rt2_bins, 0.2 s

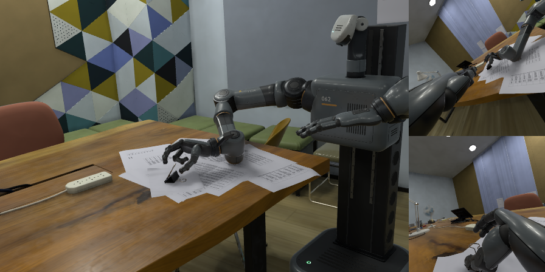R 664 -303 818, 89 2 -46, 24 -87 43, 50, tips 17 14 124, 27 80 125, 6 80 125, -13 40 67. L 497 167 910, 15 -28 -95, -50 80 -32, 28, tips 57 -103 74, 33 -142 97, 6 -153 101, -22 -144 96. Camera 1401 623 1258, -66 -69 -29, -71 70 -7

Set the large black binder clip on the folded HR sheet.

0 118 129 130 128 129 128 123 128 128 128 128 128 128 128 128 128 128 128 128 128 128 128 128 128 128 182 128 128 128 128 128 128 128 128 128 128 128 128
